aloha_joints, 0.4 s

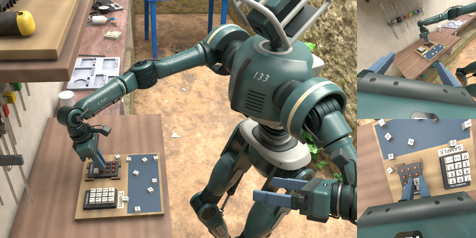R joints 79 10 -77 35 -90 101 -133, 569 -135 72, -32 14 -94, 39 92 0, 15. L joints -5 59 52 109 125 -89 116, 355 388 357, 52 -80 -30, -82 -37 -44, 110. Torso joints 420. Base. Camera 766 733 900, -39 -70 -60, -88 47 3
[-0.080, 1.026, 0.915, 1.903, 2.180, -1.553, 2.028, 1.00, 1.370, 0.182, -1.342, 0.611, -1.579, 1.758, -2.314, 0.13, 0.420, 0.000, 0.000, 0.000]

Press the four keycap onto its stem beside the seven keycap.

[-0.080, 1.026, 0.914, 1.902, 2.180, -1.553, 2.028, 1.00, 1.359, 0.163, -1.353, 0.580, -1.594, 1.736, -2.347, 0.08, 0.420, 0.000, 0.000, 0.000]
